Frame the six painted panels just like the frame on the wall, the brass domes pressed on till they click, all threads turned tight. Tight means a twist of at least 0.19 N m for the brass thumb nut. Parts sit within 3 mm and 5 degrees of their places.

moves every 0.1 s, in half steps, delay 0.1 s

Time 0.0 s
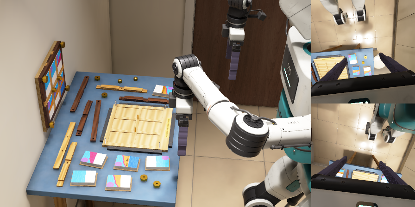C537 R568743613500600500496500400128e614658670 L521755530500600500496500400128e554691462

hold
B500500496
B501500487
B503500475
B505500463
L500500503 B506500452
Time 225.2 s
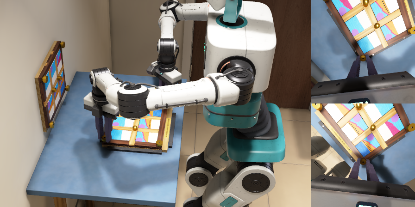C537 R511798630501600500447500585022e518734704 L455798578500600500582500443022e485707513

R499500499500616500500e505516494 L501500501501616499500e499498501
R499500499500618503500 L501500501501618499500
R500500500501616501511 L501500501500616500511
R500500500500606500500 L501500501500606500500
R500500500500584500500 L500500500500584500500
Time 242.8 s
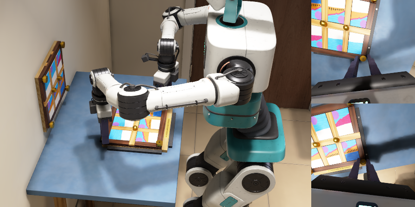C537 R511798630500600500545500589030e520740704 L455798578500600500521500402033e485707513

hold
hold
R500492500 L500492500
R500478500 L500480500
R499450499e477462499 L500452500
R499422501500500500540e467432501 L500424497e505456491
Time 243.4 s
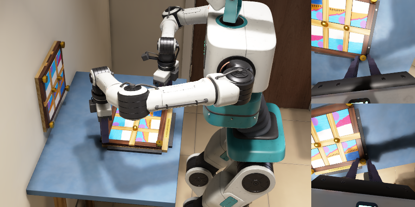C537 R511796630500600500545500589033e520739704 L455796578500600500521500402033e485706513

R496406510500500500540e474412509 L501408490
R490406523500500500540e491418522 L507408480500500500540
R480432544500500500540 L515430459500500500540
R473462561501500499540 L519458442500500500540
R466484574501500499537 L524482431499500499540
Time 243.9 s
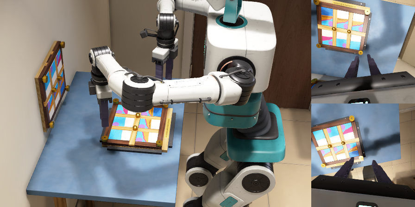C537 R509774635499600500545501589073e517720709 L457774573499600500521500402033e489695506

R464496577 L525496423499500499540
R464500580 L525500421499500499538
R465500579 L525500423
R467500570 L524500431
R471500560 L520502441
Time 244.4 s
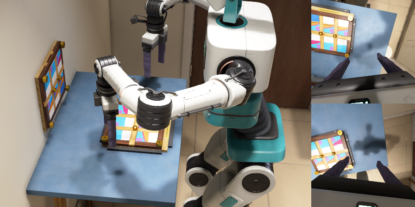C537 R499772656500600500545500589110e533717722 L464772552499600500521500402110e500695487

R481500539 L512502462
R491502519 L506500481
R496502507
L500500497500500500500
hold
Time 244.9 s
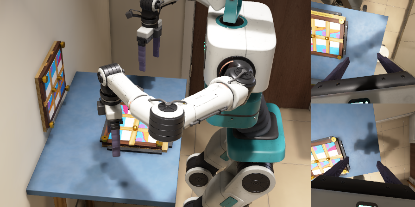C537 R495772666500600500545500589110e539717725 L467772543500600500520500402110e507697480

hold
hold
hold
hold
hold
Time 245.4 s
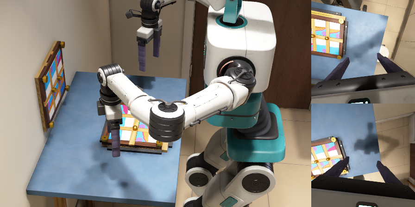C537 R495772666500600500545500589110e539717725 L467772543500600500520500402110e507697480

hold
hold
hold
